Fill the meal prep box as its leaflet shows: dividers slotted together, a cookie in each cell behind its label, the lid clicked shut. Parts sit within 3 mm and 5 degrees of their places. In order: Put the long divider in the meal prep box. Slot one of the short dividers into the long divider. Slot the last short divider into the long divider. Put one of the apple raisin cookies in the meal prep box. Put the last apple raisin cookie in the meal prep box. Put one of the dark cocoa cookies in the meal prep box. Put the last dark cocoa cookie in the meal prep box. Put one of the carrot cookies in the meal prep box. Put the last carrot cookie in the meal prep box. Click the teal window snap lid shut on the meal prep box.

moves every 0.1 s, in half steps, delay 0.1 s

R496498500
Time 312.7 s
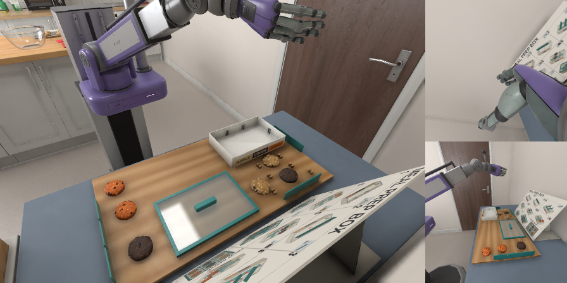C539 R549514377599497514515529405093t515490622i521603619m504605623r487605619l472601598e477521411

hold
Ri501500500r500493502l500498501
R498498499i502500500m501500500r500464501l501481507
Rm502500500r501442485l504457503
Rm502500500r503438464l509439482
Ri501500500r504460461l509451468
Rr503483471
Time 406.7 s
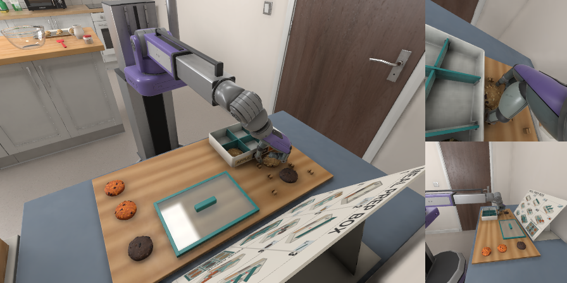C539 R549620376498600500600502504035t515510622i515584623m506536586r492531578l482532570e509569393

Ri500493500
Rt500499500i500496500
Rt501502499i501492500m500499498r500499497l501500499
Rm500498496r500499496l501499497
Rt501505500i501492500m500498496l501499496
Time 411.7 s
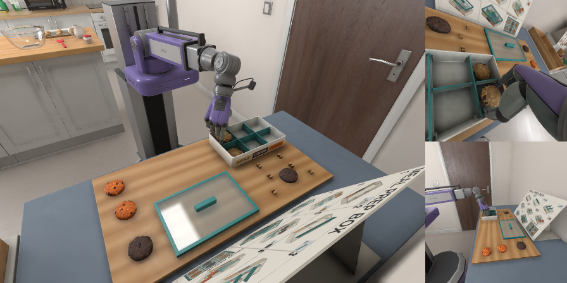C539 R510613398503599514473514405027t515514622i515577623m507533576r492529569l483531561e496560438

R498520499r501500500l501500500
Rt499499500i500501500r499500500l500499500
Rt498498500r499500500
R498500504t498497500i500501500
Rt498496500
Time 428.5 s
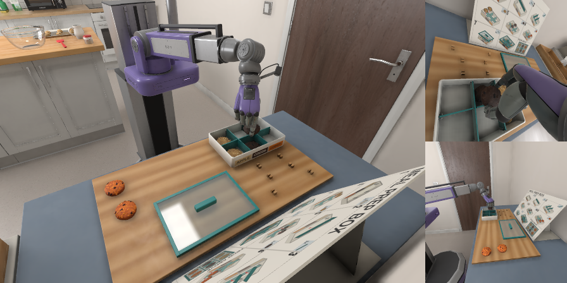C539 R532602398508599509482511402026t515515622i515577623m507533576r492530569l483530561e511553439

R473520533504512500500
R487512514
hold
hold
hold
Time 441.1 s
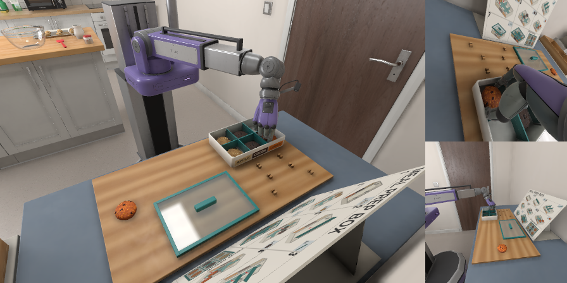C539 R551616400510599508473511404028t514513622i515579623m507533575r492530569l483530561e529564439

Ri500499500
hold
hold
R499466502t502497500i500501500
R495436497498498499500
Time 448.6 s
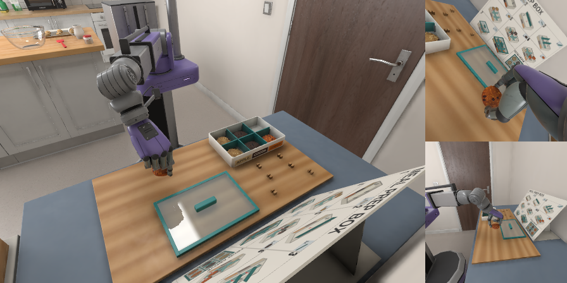C539 R470602353496600505573506432026t515514622i515578623m507533576r492529569l483531561e446553392

R587498578504482500500
R586498575504482500500
R585500577504484500500
R585500577504484500500
R585500577504484500500
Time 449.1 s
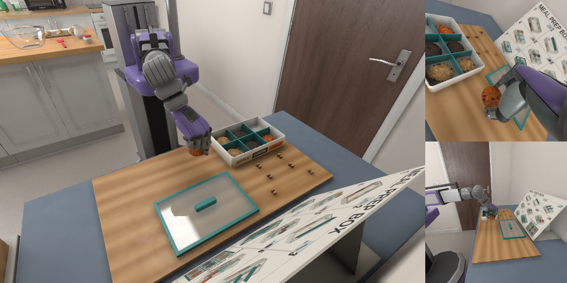C539 R492602372494600507582509443026t515515622i515578623m507533576r492529569l483531561e463553406

R587500578504482502500
R585500577504484502500
R584498574504484500500
R585498577504484500500
R585498577504482500500
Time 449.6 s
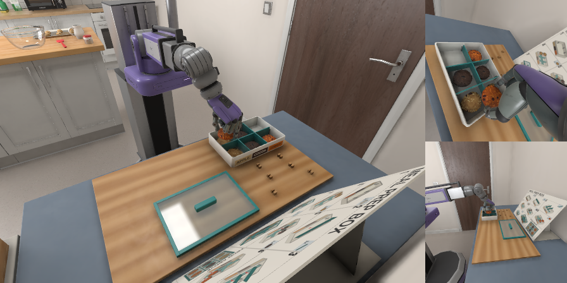C539 R515602392491599509589512456026t515515622i515578623m507533576r492529569l483531561e481552419

R587498578504482500500
R584498574504484500500
R578502572503486499500
R563510558503488499500
R541518538503492499500
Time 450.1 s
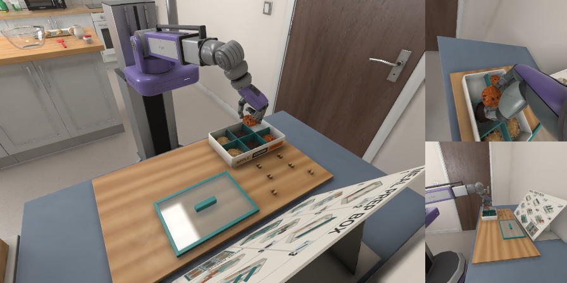C539 R537602411488599510594514470026t515515622i515578623m507533576r492529569l483531561e500552431

R522516519
R505506507501498498500
hold
hold
hold
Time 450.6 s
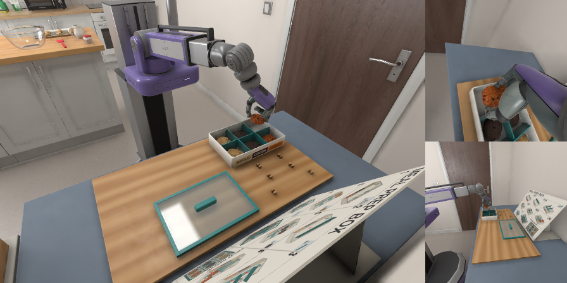C539 R543605417488599510595514474026t515515622i515578623m507533576r492529569l483531561e505555434

hold
hold
R495500497
hold
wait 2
R496510503503500499500
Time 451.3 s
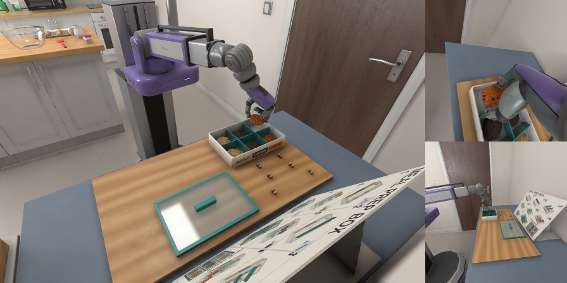C539 R542606416488599510595514474026t515515622i515578623m507533576r492529569l483531561e504555434

R496524505505500498500
R496532503
R497536501t500503500i500495500
R496536500t500501500i500498500r500500499
R497532501t500499500i500501500r500500499
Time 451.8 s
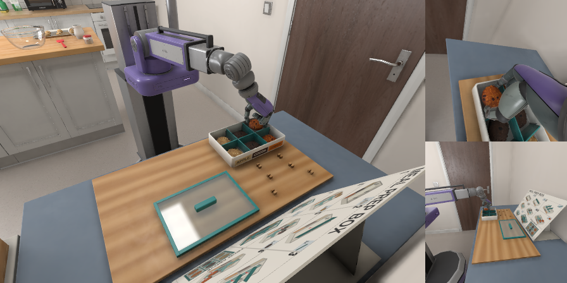C539 R542613417489599513596514474026t515514622i515578623m507533576r492529569l483531561e504560433

R497520501r499500500
R497506501r499500500
Rr500500499
Rr500500499
Ri500499500
Rt502499500
hold
R497486501t502496500i500501500
R496460503t502495500
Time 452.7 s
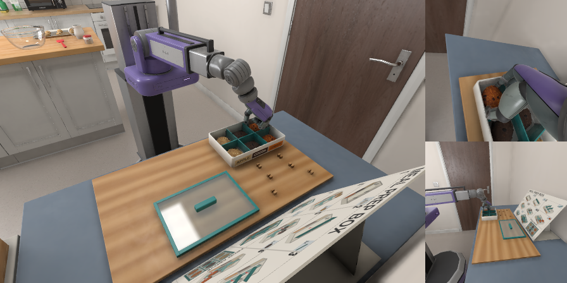C539 R542616417489599513596514474027t514514622i515580623m507533576r492529569l483531561e504564433

R496440503t502496500
R497436501t502497500
R498452499t500498500i500501500m500501503r500500502l500500502
R498476499t499500500i500502500m500502507r500500504l499501504
Ri500503500m500503508r500500505l499501505
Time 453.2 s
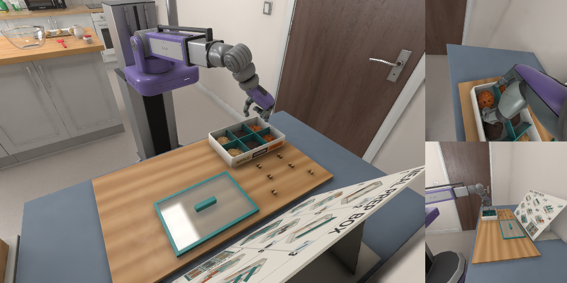C539 R542604417489599513596514474033t517509622i515581623m507533577r492529570l483531562e503554433

Rt499501500m499502507r499501503l500501505
Rm499502504r499502504l500501506
Ri500501500r499501502l500501504
Rt515509502i500508499m500502503r500501503
Rt541528496i503531490m498520526r498509518l499502506
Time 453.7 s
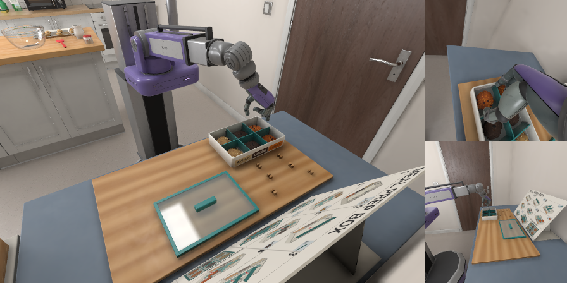C539 R542604417489599513596514474035t515510622i515584623m506536586r491531577l482532569e503554433

Rt553552480i504547478m497572536r494546540l492520527
Rt539568463i510545472m498599515r493584531l482556531
Rt503570454i509528477m500591486r494594502l479578509
Rt488547467l485565490
Rt483524483i502500499m501511492l491535482
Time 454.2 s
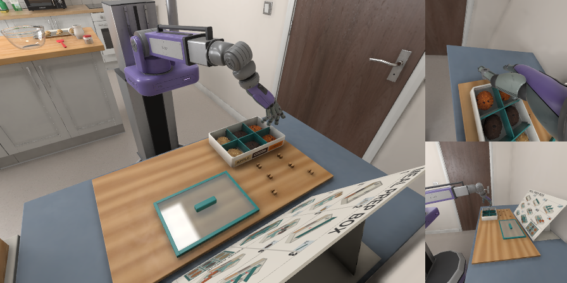C539 R542604417489599513596514474038t574580590i524637597m503629614r484607616l465581603e503554433

Rt491503500i498492508m500494505r499509492l498511491
Rt495487510i492464525m499467519r500487509l500498501
Rt490472514i491435527m500419510r503439517l506468516
Rt480461509i494427517m502406484r506410498l515433508
Rt469456497i499446503m503429471r507417472l519426485
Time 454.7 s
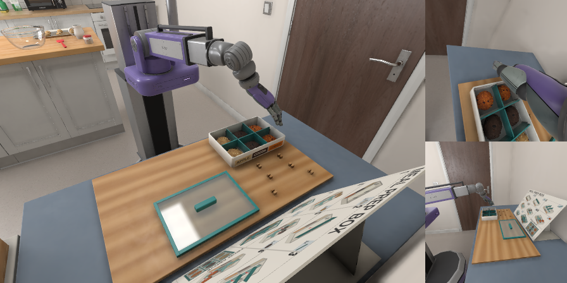C539 R542604417489599513596514474002t554591584i519607617m503609621r484617612l460608592e503554433

Rt476470495i501471497m502470474l513449474
Rt486481495i501489498r501484480l509478476
Rt494494497m500496493r502495492l505495491
R495498497499500497500t498498499i501496499m500497494r501497493l502498494
R478504487494498484500t498498499i500498499
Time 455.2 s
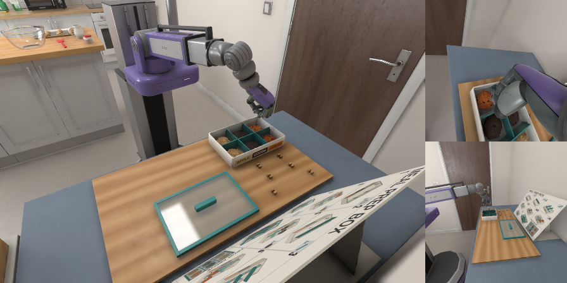C539 R542604417489599513596514474000t524547582i517553620m506539591r490534584l480533574e503554433

R457512474488496465500t499499499i500498499
R441520467482496451500t499499498
R436528462481498448500t499500498
R455540474486500464500i500499500
R478546487493500483500i500498499
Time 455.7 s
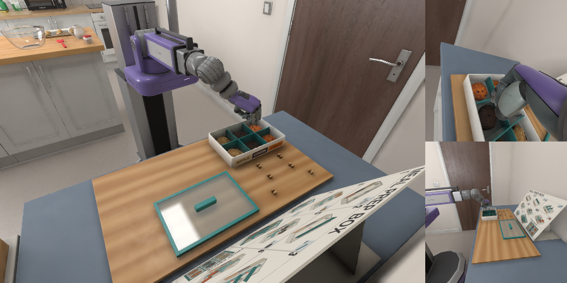C539 R533608410518598502596483477000t522545580i518550619m506536587r491532578l481532571e483564433

R496536498i500498500
R498522499i500501500
R497512501
R496508500
R496504500
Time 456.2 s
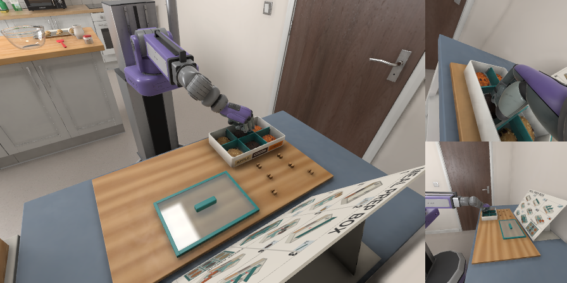C539 R530616408526597499594475478000t522545580i518550619m506536587r491532578l481532571e478573433

R494500499
hold
Ri500499500
R500490500501500503500
R502478496501500507500
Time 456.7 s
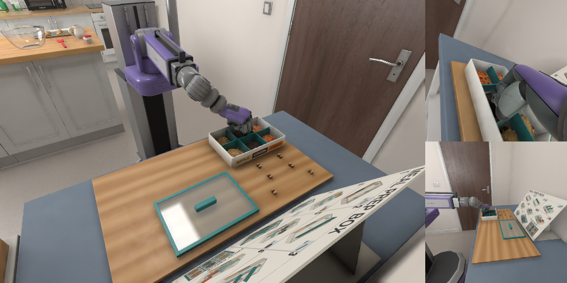C539 R530616408526597499594475478000t522545580i518550619m506536587r491532578l481532571e478574433

R509458491502500519500
R514444485500498531500
R514442485501498534500
R511452487502500528500
R506472492501500516500
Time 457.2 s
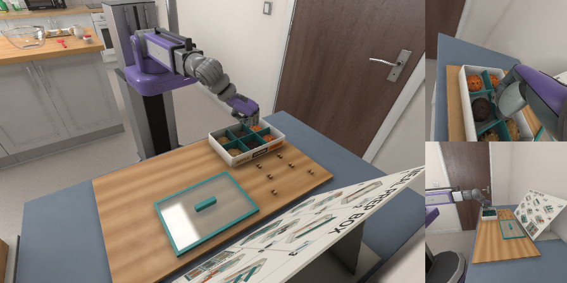C539 R531606405507600500597493478000t522545580i518550619m506536587r491532578l481532571e486560429

R502488496
hold
R497498501
hold
R510502498500500496500
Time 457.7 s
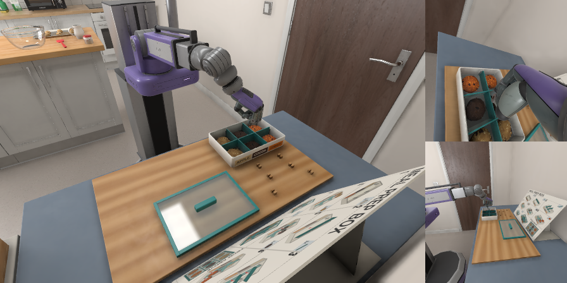C539 R532603404500600500598500478000t522545580i518550619m506536587r491532578l481532571e490556428

R534506494499500488500
R560510491497500479500
R579514489496500471500
R581520489494502471500
R577528489496502471500
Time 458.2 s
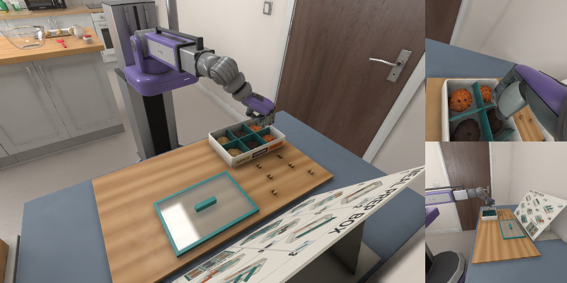C539 R546606402515599499596485478000t522545580i518550619m506536587r491532578l481532571e495560426

R555534493497500479500
R526540497
R504534500
R497524501
R496516500
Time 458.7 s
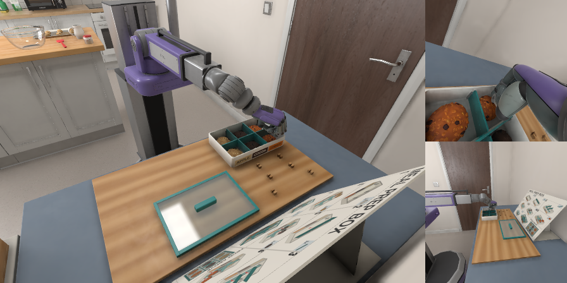C539 R556614401526596497594474478000t522545580i518550619m506536587r491532578l481532571e501572425

R496510500
R496504500
R496500500
R494500499
hold
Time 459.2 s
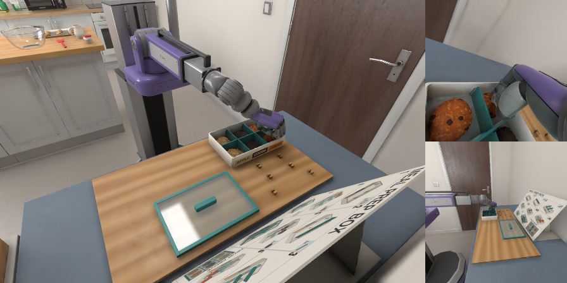C539 R555616401526596497594474478000t522545580i518550619m506536587r491532578l481532571e500574425

R497492501
R500482500501500503500
R505466494502500514500
R511450487504500529500
R515442483503500535500
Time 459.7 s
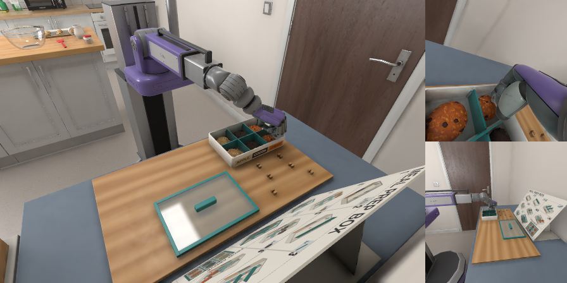C539 R555612400520598498596480478000t522545580i518550619m506536587r491532578l481532571e501570424

R512446484504500533500
R508460488502500523500
R502480496501500512500
hold
R497498501
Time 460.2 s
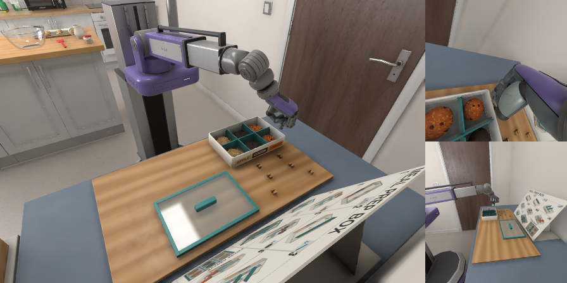C539 R557603397499600500598501478000t522545580i518550619m506536587r491532578l481532571e513555419

hold
Rt499500500
Rt499499507i499508502m500502503
Rt497490526i499524504m499510518
Rt495466540i501538503m499536534
Rt494449534i506542498m499557532l501500500
Rt496456518i506527497m500555518
Rt499474503i505518496m503533504
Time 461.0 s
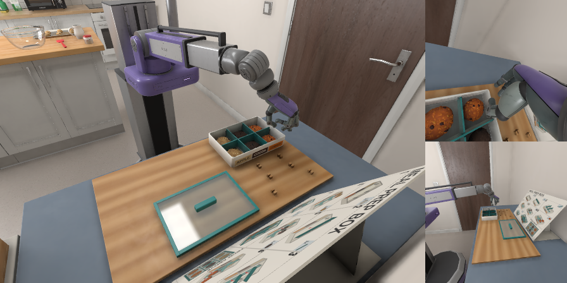C539 R557603397500600500598500478044t517518619i518586623m503568619r491532578l481532571e513555419

Rt500489499m502517499l501500500
hold
R495498497t500501500i501500500m501498500
R479498479500508500500t500506500i500495501m500492500
R458500457500516500500t500510500i500492502m500488500
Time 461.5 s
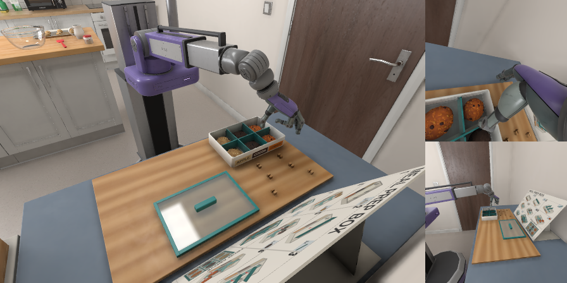C539 R557603397500600500598500478093t515491622i523603619m506604623r491532578l481532571e513555419

R440500437501522498500t500511500i500491503m500489500
R430500426500526500500t499511500i500493502m500489500
R423500420500528500500t499511500i500492502m500489500
R423500420500530500500t500510500i500491501m500489500
R423500420500530500500t500508500i500490501m500489500
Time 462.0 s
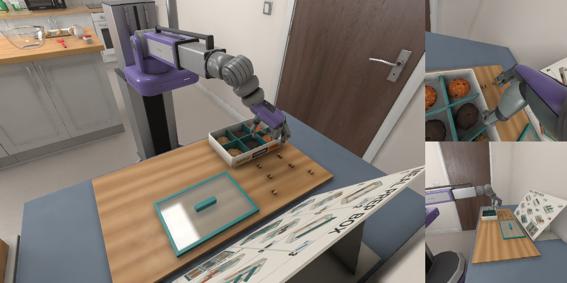C539 R543603381500600501591500460067t515507622i523592622m506586623r491532578l481532571e502555410

R423500420497528501500t500506500i500489500m500489500
R425500421497528501500t500505500i500489500
R425500421499528502500t500505500i500491500m500495500
R425500421499530502500t500506500i500494500m500496500
R425500421499530502500t500507500i500495500
